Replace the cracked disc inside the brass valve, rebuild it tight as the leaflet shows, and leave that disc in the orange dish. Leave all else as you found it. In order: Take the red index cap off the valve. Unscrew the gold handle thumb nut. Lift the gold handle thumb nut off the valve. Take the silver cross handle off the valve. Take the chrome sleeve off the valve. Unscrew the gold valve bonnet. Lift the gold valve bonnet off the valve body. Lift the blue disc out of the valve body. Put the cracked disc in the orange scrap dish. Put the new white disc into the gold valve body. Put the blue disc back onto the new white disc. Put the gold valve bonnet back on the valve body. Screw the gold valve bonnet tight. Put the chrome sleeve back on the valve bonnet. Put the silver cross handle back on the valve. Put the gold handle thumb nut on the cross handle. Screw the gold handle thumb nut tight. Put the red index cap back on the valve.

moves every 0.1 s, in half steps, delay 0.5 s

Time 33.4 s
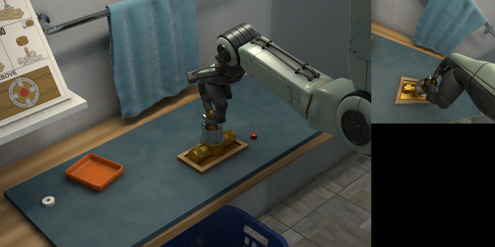C532 R508669537500600500468500595009t522536628i524575631m508554576r486551567e567611437

R499502498500446500500
R497502500499442498500
R497502500499438498500
R499502498499432498500
R499502498499428498500
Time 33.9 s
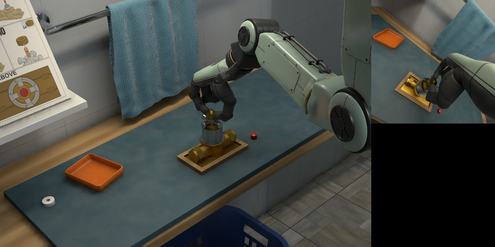C532 R507669537500600500429500570009t522536628i524575631m508554576r486551567e564612439

R499502498499426498500
R498502497499424498500
R498502497497424500500
R498502497497424500500
R498502497499424498500
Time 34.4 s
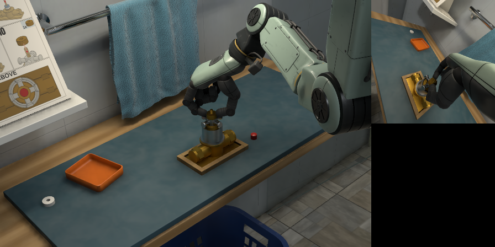C532 R507669538500600501401500517009t522536628i524575631m508554576r486551567e560612452

R499502496499430498500t500506498i501492497
R500500497500454500500t500502499i500497499
R502500499500480500500t500499500i500501500
R500500500500500500500
R500502500502514499500t500499500i500501500
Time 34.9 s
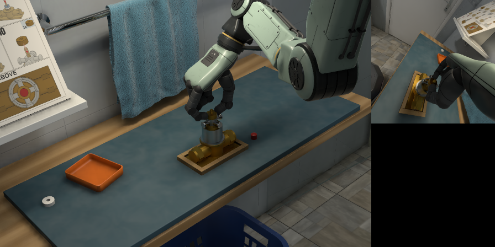C532 R506669537500600500415500447009t522536628i524575631m508554576r486551567e554609473

R500502500502528499500t500499500i500501500
R498500501500542500500t500496501i500503500
R501500502500558500500t500492501i499508499m500499505r500499504
R503500500500570500500t500492501i499506499m500499507r501497507
R503500500501574502500t500498500i499503500m500500507r501497508
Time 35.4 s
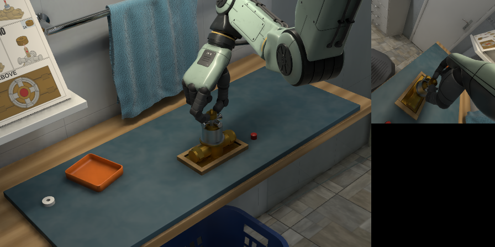C532 R506669537500600500434500425011t522535628i524576631m508554576r486551567e550605482

R504500502503574500500t500502499m500500507r500499507
R501500502503574500500m500499506r500500505
R501500502501574502500m500499505
R503500500501574502500
R503498500503570500500r500500501
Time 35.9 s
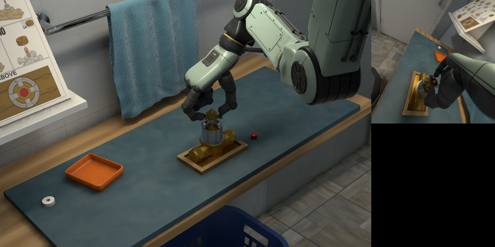C532 R506669537501600499405500469023t522526629i523583630m508553581r486549573e554609471

R503498500503564500500
R502498499503560500500
R502498499503556500500
R500498500503552500500
R500500500502548499500
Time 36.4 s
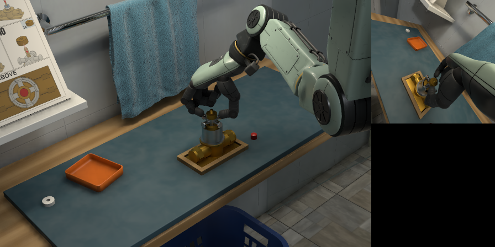C532 R507669537500600499407501538020t522529628i523583631m508552589r487548579e560612451

R502500499502546499500
R500498500502548499500
R500500500502548499500
R502500499500548500500
R500500497500548500500
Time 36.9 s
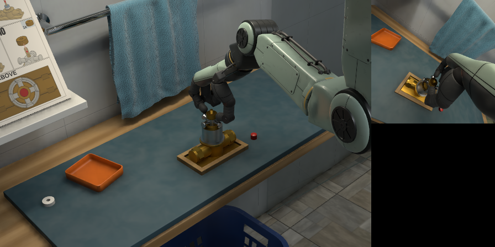C532 R507669537500600499440501580020t522529628i523583631m508552589r487548580e565612438

R499500498500550500500
R499500498500552500500
R499500498500558500500
R500502497499562498500
R499500498499568498500
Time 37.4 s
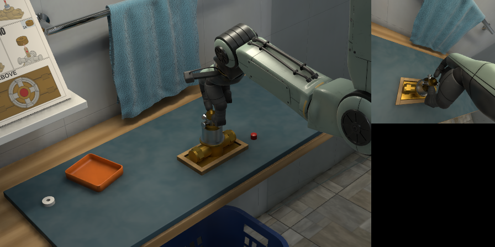C532 R508669537500600499482501598020t522529628i523583631m508552589r487548580e568611438

R499500498499572498500t500501500i500498500
R499500498499574498500t501504500i501495500
R496500498497570500500i501495500
R497500500497552500500t500504500i500495500
R499500498497532500500i501495500
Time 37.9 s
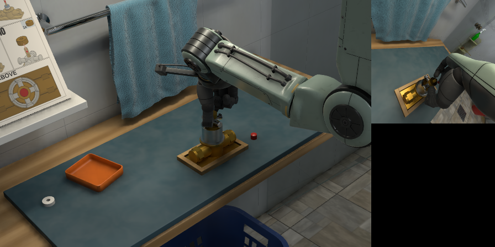C532 R508669536499600500537500593020t522529628i523583631m508552589r487548580e564612445

R500500497497516500500t500501500i501495500
Rt500499500i500498499
Rt500503498i500495497m500500498r500500498
Rt501508497i501492496m500499496r500500496
R500500500500496500500
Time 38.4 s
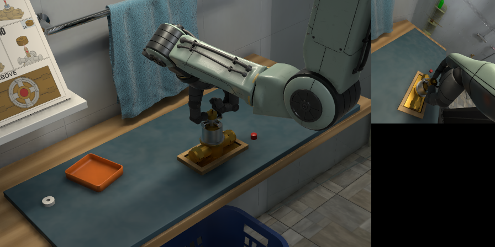C532 R508669536499600501583500556012t522534628i523577631m508552589r487548580e550611457

R500500500500480500500t500502500i500497499m500500496r500500496
R501500502500462500500m500500496r500500497
R500500503500444500500t500501499m500500496r500500497
R501500504500430500500t500502498i501495497m500500496r500501497
R502500503501426502500t500504498i501494497m500500496r500501497
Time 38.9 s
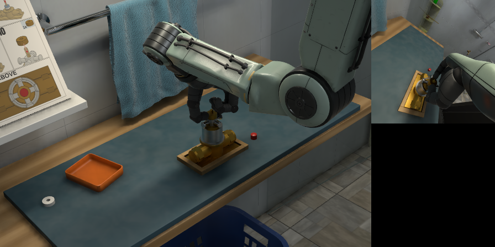C532 R508669536500600500585501553009t523535628i524575630m508552586r487548577e548611459

R500500503503428500500t500505498i501492497m500500496r500501497
R500500503503434500500t501506497i502492496m500501497r500501497
R500500503501438502500t501507497i502491496
R498500501501442502500m500502499r500501498
R498500501501448502500t501509497i502488496r500502499
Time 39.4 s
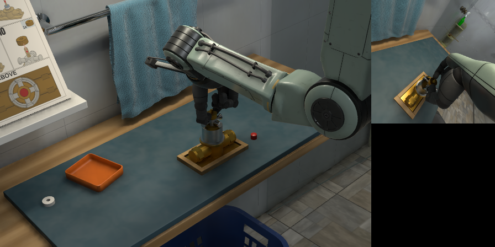C532 R508669536500600499550501586009t523535628i524575630m508552580r487549572e557612451

R498500501501452502500
R498500501500452500500
R498502501500452500500
R498502501500452500500
R498502501500452500500
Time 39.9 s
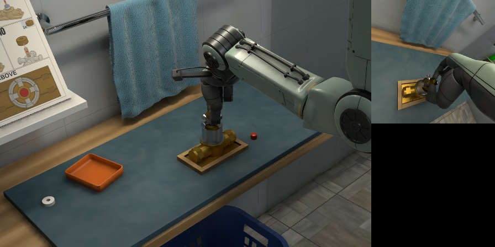C532 R508669537500600499497501600009t523536628i524575630m508553576r486550568e567612440

R497502500500452500500
R497502500500450500500
R499502498500448500500
R499502498500446500500
R497502500499442498500
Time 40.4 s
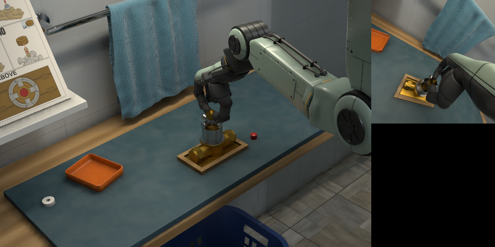C532 R508669537500600500448500585009t522536628i524574631m508554576r486552567e566611437

R497502500499436498500
R499502498500430500500
R499502498500426500500
R499502498499424498500
R498502497499424498500
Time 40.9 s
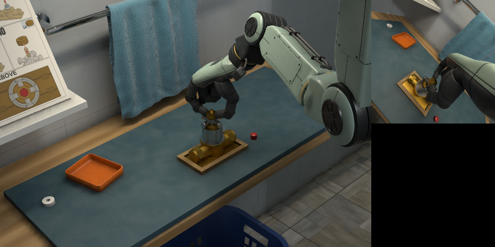C532 R507669537500600500413500549009t522536628i524574631m508554576r486552567e562612443

R498502497499424498500
R498502497499424498500
R498502497499426498500
R500502497499440498500t501505498i500494497
R500502497499464498500t499500500i500499500
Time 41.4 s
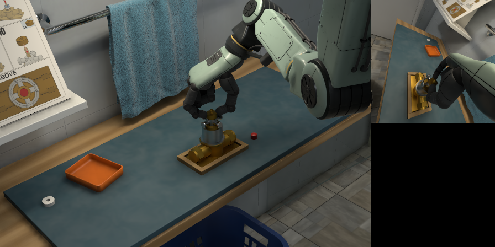C532 R506669537500600501402500482009t522536628i524574631m508554576r486552567e557611462

Rt500499500i501500500
R500500500500506500500i501500500
R500502500500520500500t500499500i500501500
R500502500500534500500t501499500
R501500502503550500500t500495500i499505500m500500501r500500501
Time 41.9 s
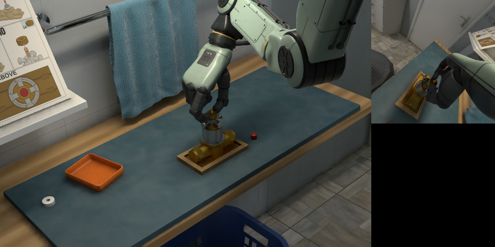C532 R506669537500600500432500426009t522536628i524575631m508554576r486552567e550606481

R502500503503564500500t501492501i499508499m500499506r500498505
R501500502500574500500t501494500i499506499m500498509r500499506
R503500500500576500500t501499500m500498509r500499506
R502500503503576500500t500502500m500500507r500499506
R502498503503576500500r500498505
